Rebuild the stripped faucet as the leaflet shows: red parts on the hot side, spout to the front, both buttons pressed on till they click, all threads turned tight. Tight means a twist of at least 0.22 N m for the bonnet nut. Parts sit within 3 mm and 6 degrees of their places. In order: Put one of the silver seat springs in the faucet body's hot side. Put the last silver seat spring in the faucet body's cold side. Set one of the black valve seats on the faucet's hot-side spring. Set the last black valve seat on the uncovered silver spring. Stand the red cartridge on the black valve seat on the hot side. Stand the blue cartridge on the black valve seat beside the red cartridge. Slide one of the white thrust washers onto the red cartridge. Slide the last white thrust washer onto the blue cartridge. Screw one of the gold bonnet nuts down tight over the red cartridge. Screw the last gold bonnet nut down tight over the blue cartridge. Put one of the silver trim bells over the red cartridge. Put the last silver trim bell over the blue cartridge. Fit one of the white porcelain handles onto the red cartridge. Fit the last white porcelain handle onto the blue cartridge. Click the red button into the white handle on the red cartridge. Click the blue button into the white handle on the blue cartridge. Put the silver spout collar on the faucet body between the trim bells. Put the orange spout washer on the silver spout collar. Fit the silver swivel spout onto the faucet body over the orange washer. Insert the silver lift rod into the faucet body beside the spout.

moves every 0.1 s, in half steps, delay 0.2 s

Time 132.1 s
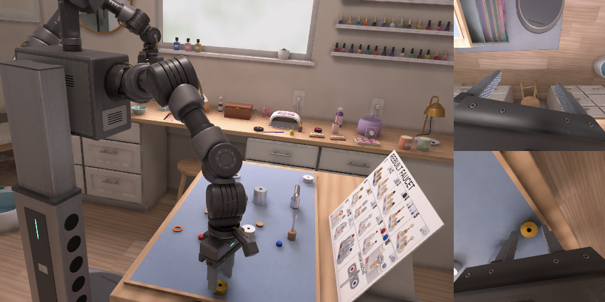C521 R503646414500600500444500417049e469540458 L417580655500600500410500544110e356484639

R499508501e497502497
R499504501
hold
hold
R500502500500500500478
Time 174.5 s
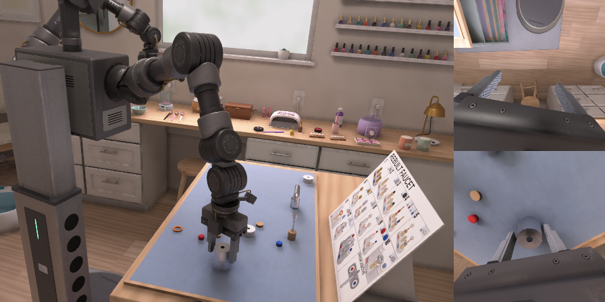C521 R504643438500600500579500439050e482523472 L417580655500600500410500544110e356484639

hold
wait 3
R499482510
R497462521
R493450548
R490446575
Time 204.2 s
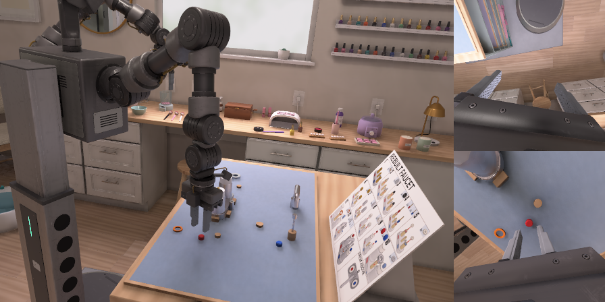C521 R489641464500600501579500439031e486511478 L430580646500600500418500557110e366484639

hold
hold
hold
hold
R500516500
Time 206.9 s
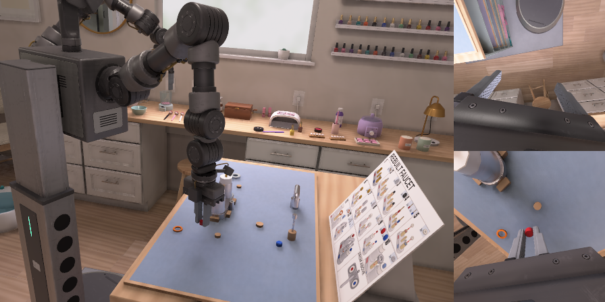C521 R490631466501600500579499439017e481500484 L429580646500600500418500557110e366484639

R526470595
R528482602
R528486602
R527488604500500500500
R527488604e500482547
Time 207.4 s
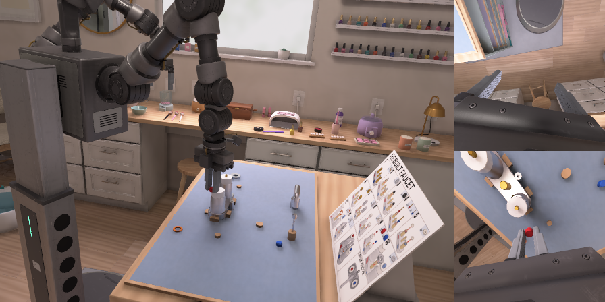C521 R497620491500600500579500439017e482490501 L430580646500600500417500557110e366484639

R526490601e493490513
R525494594e495500490
R518506566e506512481
R511516538e512520481
R506516517e507512487
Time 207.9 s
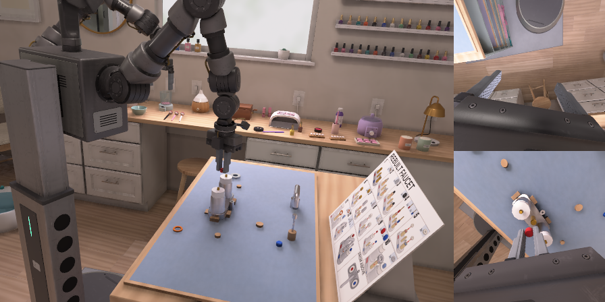C521 R504617517500600500579500439017e485491505 L429580646500600500418500557110e366484639

Re497500494
R499502501
hold
R499502501
R504512504e503504497
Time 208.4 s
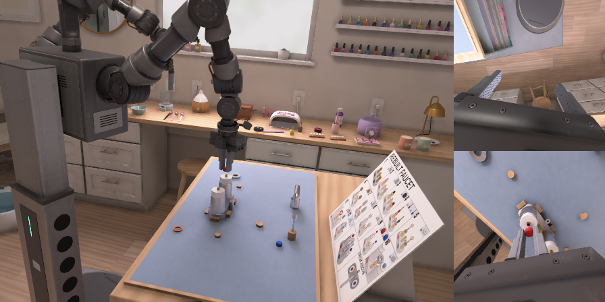C521 R505619521500600500579500439017e486493503 L430580646500600500418500557110e366484639

R509520508e510514490
R506520505e508516486
R503516503e504512484
R499514501e502508489
R499512501
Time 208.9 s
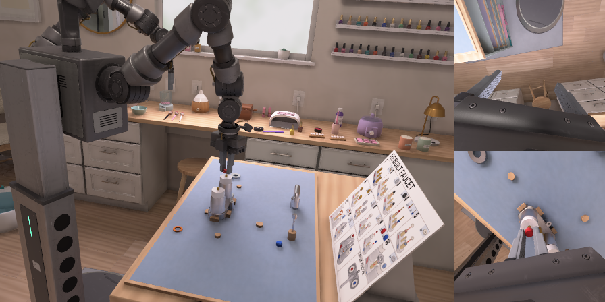C521 R506623522500600500579500439017e490498500 L430580646500600500418500557110e366484639

hold
R500506500
hold
hold
R499504499
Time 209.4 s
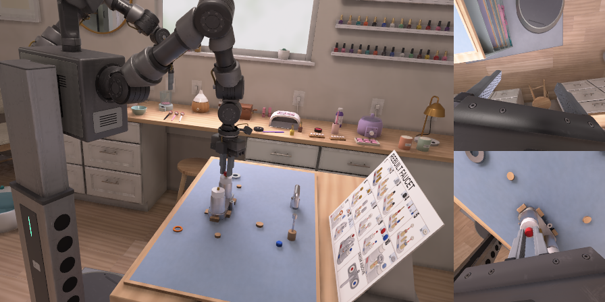C521 R506625522500600500579500439017e491500499 L430580646500600500418500557110e366484639

R499508499
R500510500
R500510500
hold
hold
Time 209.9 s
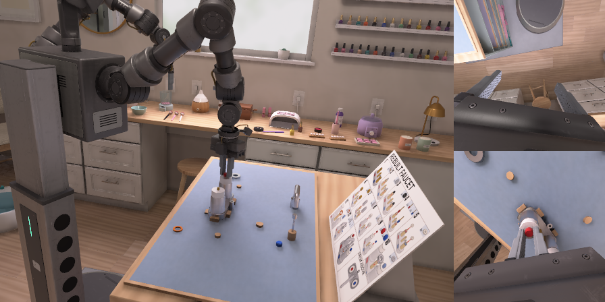C521 R506625522500600500579500439017e492500499 L429580646500600500418500557110e366484639

R500502500
hold
hold
hold
R500504500500500500511
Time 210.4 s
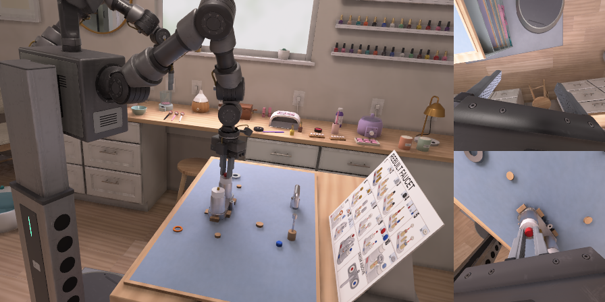C521 R506625522500600500579500439017e491500499 L429580646500600500418500557110e366484639

hold
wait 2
R500500500
R499488499
R500472494
R515472473
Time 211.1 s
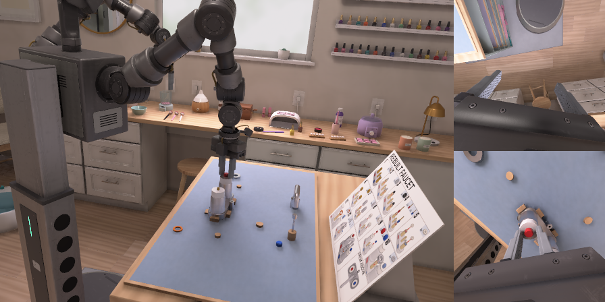C521 R506625522500600500579500439028e491500499 L430580646500600500418500557110e366484639

R535484445
R548500425
R555514417500500500503
R556522416e503516479
R553524416
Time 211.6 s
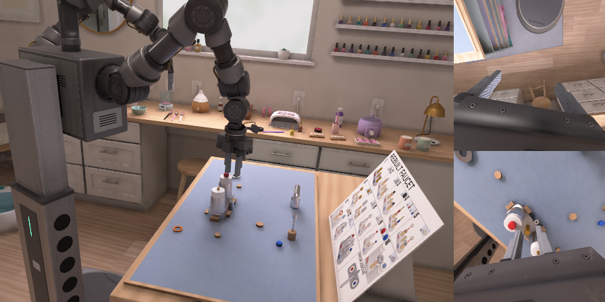C521 R514621509500600500579500439028e486499492 L429580646500600500417500557110e366484639

R553522416
R552522417
R553522416
R553522416
R553524416
